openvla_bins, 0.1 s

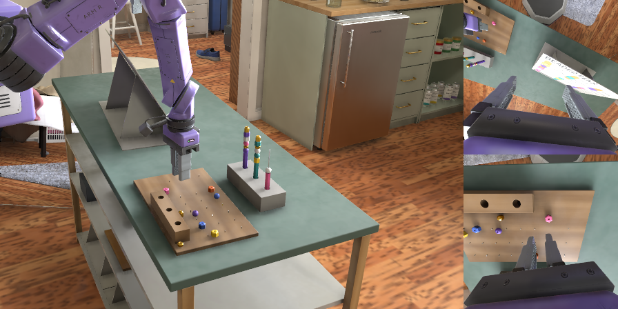R -127 45 1344, -3 89 45, -58 -38 72, 22. L -233 -388 1466, -4 89 45, -63 -37 68, 94. Base. Camera 721, 4 -89 -45

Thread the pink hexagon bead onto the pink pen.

124 130 130 128 128 128 59 128 128 128 128 128 128 255 128 128 128
